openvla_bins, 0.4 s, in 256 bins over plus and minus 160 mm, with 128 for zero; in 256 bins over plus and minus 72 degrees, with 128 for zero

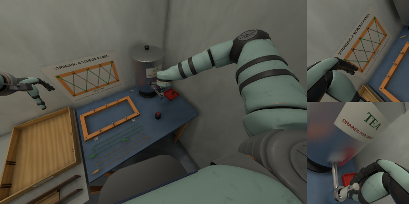R 60 -81 674, -4 60 80, 26 -77 59, 8, tips 13 27 105, 20 48 105, 5 47 105. L -417 -19 402, -1 62 79, 30 75 -59, 81, tips 13 10 103, 18 -89 104, 3 -90 105. Head -17 49. Camera 667, 2 -62 -79

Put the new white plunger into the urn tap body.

128 135 138 129 128 128 0 128 128 128 128 128 128 128 128 128 128 128 128 128 128 128 255 128 128 128 128 128 128 128 128 128 128 128
